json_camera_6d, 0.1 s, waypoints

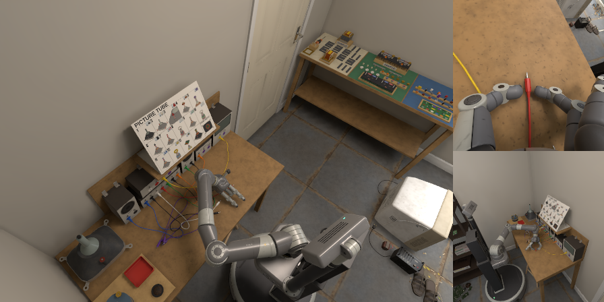R 22 225 1638, 52 31 80, 50 65 -58, 20, tips 0 -23 157, 30 125 156, 0 21 161, -30 122 159. Camera 1460, 7 -59 -81
{"arm": {"position": [0.022, 0.225, 1.638], "rotation": [0.694, -0.698, -0.179, 0.501, 0.646, -0.576], "gripper": 0.020, "thumb": [0.000, -0.023, 0.157], "index": [0.030, 0.125, 0.156], "middle": [0.000, 0.021, 0.161], "ring": [-0.030, 0.122, 0.159]}}

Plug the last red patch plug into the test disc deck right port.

{"arm": {"position": [0.023, 0.227, 1.640], "rotation": [0.701, -0.689, -0.184, 0.487, 0.651, -0.582], "gripper": 0.021, "thumb": [0.000, -0.023, 0.158], "index": [0.030, 0.125, 0.157], "middle": [0.000, 0.021, 0.161], "ring": [-0.030, 0.125, 0.157]}}
